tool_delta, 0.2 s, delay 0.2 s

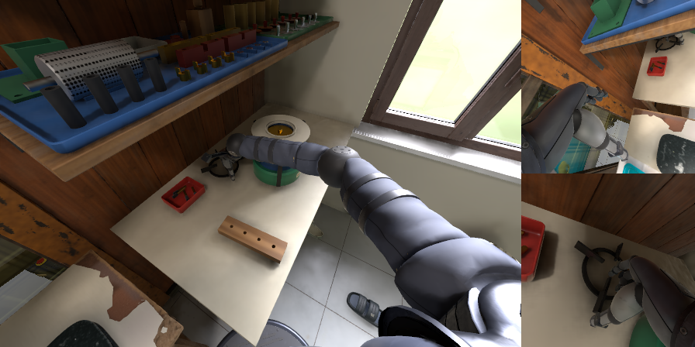R -136 558 565, 0 100 0, -48 0 88, 56, tips 15 -2 125, 16 94 126, 6 43 74, -10 40 66, -21 39 60. L -446 160 69, 0 100 0, 23 0 -97, 96, tips 15 12 123, 21 -106 124, 4 -106 125, -13 -107 122, -28 -104 102. Base. Head -13 46. Camera 592, 0 72 70, 100 0 0

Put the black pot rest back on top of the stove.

R500500507500500500475t500517499i500481499m500500498r500500498l500500498 L500500500 E501500
